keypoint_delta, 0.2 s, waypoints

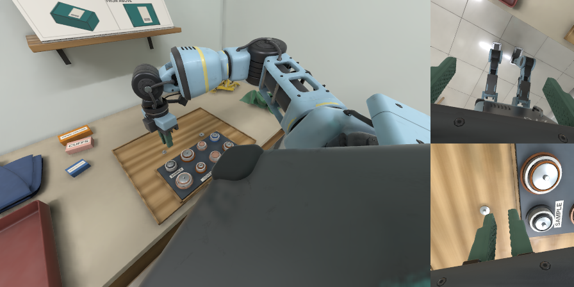R -169 355 360, 0 100 -1, 76 0 -65, 17. L -240 116 -82, 0 100 0, 51 0 86, 110. Base. Head -60 45. Camera 437, 0 71 70, 100 0 0

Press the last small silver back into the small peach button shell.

R475509514498500500498500500 L500500500 E500500
